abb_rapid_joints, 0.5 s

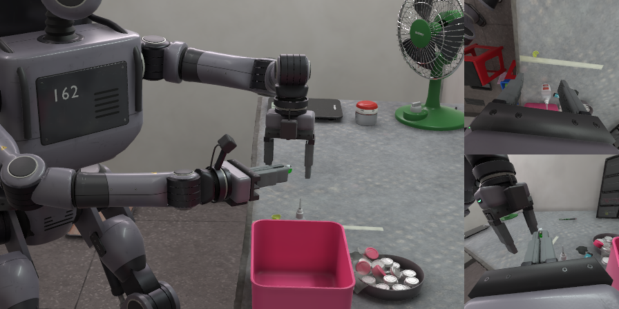R joints 71 2 -73 54 -32 29 -83, 578 170 151, 20 98 -5, 98 -20 0, 6. L joints 84 35 -64 77 80 -105 -10, 539 234 127, 6 -6 -100, 77 64 1, 70. Torso joints 228. Camera 1553 -817 754, -69 61 -38, 66 75 1
T_ROB_R: MoveAbsJ [70.8,1.6,-73.4,53.9,-32.5,29.1,-82.8], vmax, fine, tool0;
T_ROB_R: g_MoveTo 6.0;
T_ROB_L: MoveAbsJ [83.8,34.6,-64.4,77.5,80.0,-105.3,-10.0], vmax, fine, tool0;
T_ROB_L: g_MoveTo 69.9;
Set_torso [227.6];

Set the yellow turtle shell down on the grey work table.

T_ROB_R: g_MoveTo 6.7;
T_ROB_L: MoveAbsJ [76.2,39.9,-62.7,92.4,75.1,-103.0,32.4], vmax, fine, tool0;
